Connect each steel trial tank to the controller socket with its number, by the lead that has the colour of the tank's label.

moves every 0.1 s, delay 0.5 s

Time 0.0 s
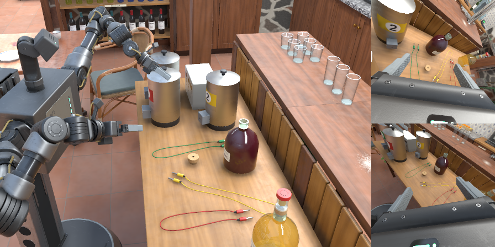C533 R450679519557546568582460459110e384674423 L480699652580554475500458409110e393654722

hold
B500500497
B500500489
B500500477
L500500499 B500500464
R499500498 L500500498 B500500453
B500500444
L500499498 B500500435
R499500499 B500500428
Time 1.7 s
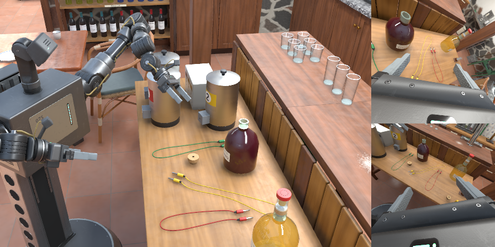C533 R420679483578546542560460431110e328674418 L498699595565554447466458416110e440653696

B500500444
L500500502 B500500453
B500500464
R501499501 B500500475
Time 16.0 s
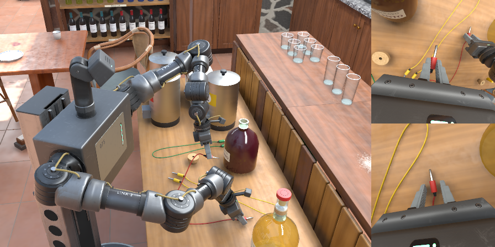C533 R556789520550586509519500402034e491714462 L523750570521596481505480402013e513664641

hold
hold
hold
hold
hold
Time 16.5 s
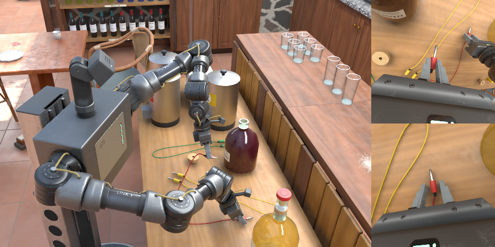C533 R556789521550586509519500402032e491715462 L523750570521596481505480402013e513664641

R498494496500498499500 L501497498
R496485492501495497500 L503493496
R491469485502491494500 L504487492499500499500
R485457480503488493500e495478448 L505482488498500498500
R480450478503488493500e493471446 L506478485497501497500
R477450478503488495500e490471449 L506476484497501497500
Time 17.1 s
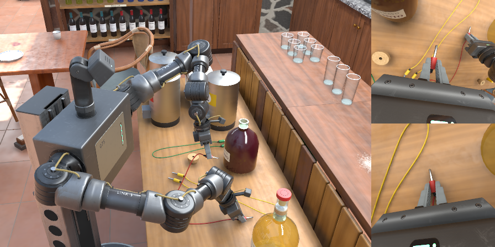C533 R556789521550586510519500402013e491715462 L523750570521596481505480402013e513664641

R475452478502489496500 L505475484497500497500
R473454478502490497500 L505474483497500497500
R469457477502492499500 L503475483497500497500e496482491
R466458476502493500500 L501475483497500497500e496481491
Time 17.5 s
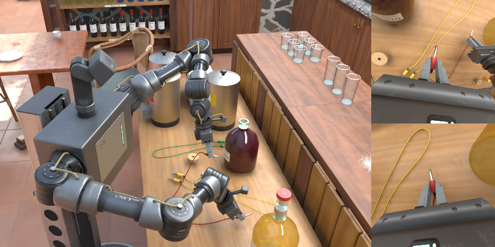C533 R553779516554583517529500404013e491710448 L525745568522595480504478402013e513661640

R465458476502493500500 L499475483497500497500e496481491
R464460476502494501500 L498475483497501497500
R463462476503495502500 L497476483498501497500
R462461476503496503500 L496475484498501498500
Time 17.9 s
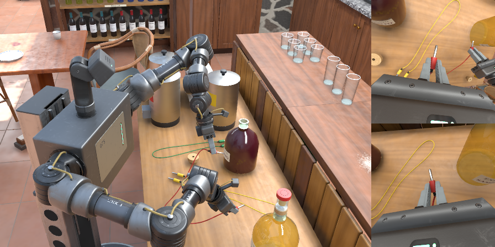C533 R544762508556579526542501409013e486699429 L526737562525594476503475403013e512655637

R462462477502496503500 L494474485498501498500
R461461477502497503500 L492474486498500498500
R461461479502497504500 L491474487498500497500
R461460478502498504500 L491474489498501497500
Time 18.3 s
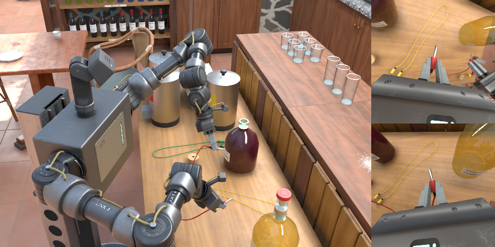C533 R529744497554577535551503414013e478689414 L527726555530591472501470405013e511648633

R461461479501498504500 L491473490498501498500e486481497
R460461479501498505500 L490474492498501498500
R460461479501498505500e456473480 L489473493
R461462479501499505500 L489473494499501498500
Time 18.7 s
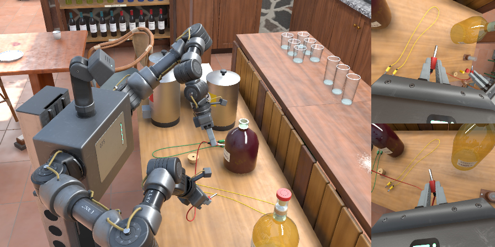C533 R514728488549577540555508417013e467678401 L525715548532590469499468405013e509641629

R466468482 L492477495499500498500
R474475487500499503500 L494483496
R486486493 L497491498
hold
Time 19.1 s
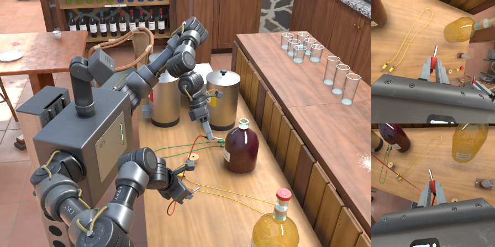C533 R499713479544579543557513419013e452667392 L521705544535588467497465406013e504634627

hold
hold
hold
hold
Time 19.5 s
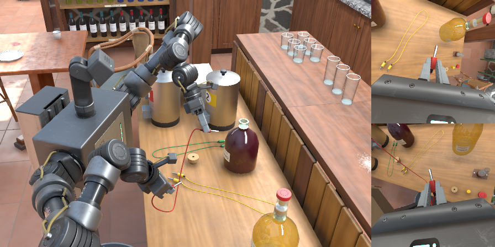C533 R485700472541580544557516419013e437660385 L517696542537586465496464407013e499629627

B500500497
R500500500 B500500489
B500500477
R499500499 B500500463
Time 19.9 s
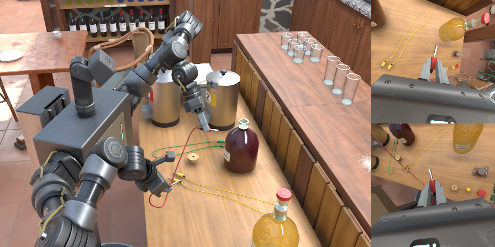C533 R485699471539581544557516420013e435659385 L517695542537586465496464407013e499628627

B500500452
L499500498 B500500441
R499500499 B500500434
R499500499 L500500499 B500500427
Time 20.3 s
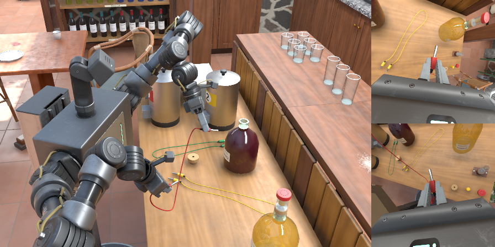C533 R484699471540581544556516419013e434659385 L517695541537586465495464407013e500628626

R499500499500501500500 B500500423
B500500419
B500500420
B500500421
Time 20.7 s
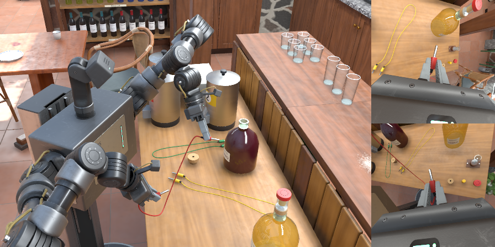C533 R475699460545581538545516412013e414660382 L517695526532586461483464408013e511628612

R500499501 B500500424
B500500429
B500500437
B500500447
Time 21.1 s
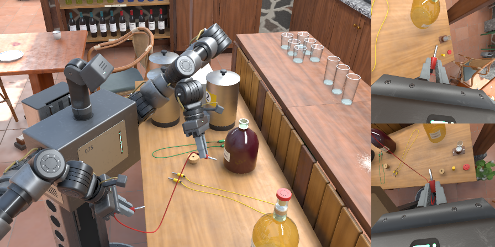C533 R456699446553581527524516404013e380660383 L513695500522586455464464414013e525628586

B500500457
R501500501 B500500468
L501500502 B500500480
R502500501500499500500
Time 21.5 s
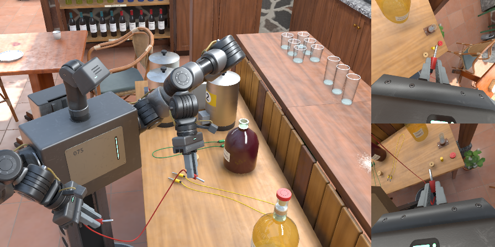C533 R436699436557581515503516401013e347659391 L502695477512586451446464424013e533628558

B496500500
L502500501 B490500501
B484500501
L498498503 B478500501
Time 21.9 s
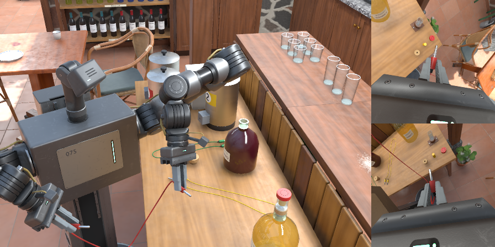C533 R423699432559581508491516402013e329659399 L494695465506586450437464431013e535628540

B471500501
B465500500
B460500500
B455500500
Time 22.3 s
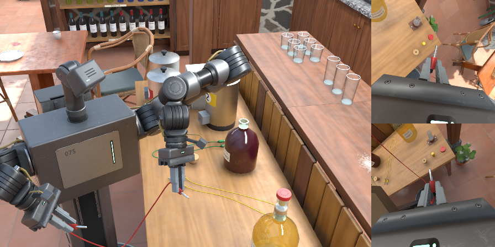C533 R421699433559581507489517402013e327660402 L493696464505586450435464433013e535628540

B450500501
B445500501
B440500501
B437500500
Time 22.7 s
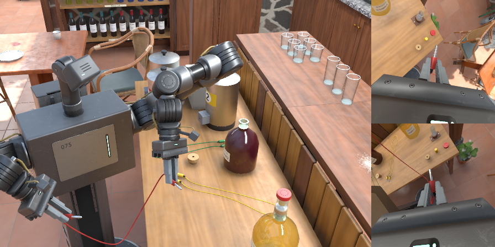C533 R415699443559581507489516402013e321660411 L487695474505586450435464433013e529628550

B432500500
B430500500
B427500501
B426500501
